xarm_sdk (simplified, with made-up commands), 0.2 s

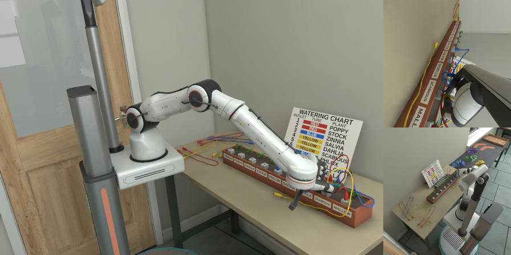R 590 -513 905, 81 -14 -58, 17 98 1, 0, tips 22 53 155, 26 80 158, 9 64 89, -15 61 80, -31 59 72. Base. Camera -261 -1296 1558, 36 87 -33, 90 -41 -10
arm.set_servo_cartesian([590.1, -512.8, 905.2, 179.5, 54.9, 169.5])
arm.set_gripper_position(0)
arm.move_thumb(21.6, 52.9, 154.9)
arm.move_index(25.6, 80.1, 157.8)
arm.move_middle(9.4, 63.5, 89.4)
arm.move_ring(-14.6, 60.8, 79.9)
arm.move_little(-31.3, 59.4, 72.5)
base.move(0.0, 0.0, 0.0)

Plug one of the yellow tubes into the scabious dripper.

arm.set_servo_cartesian([587.8, -511.5, 899.9, 179.1, 54.6, 169.4])
arm.set_gripper_position(2)
arm.move_thumb(28.6, 80.6, 138.8)
arm.move_index(31.7, 53.0, 139.5)
arm.move_middle(9.4, 63.5, 89.6)
arm.move_ring(-14.6, 61.8, 78.9)
arm.move_little(-30.6, 59.5, 72.5)
base.move(0.1, 0.1, 0.0)
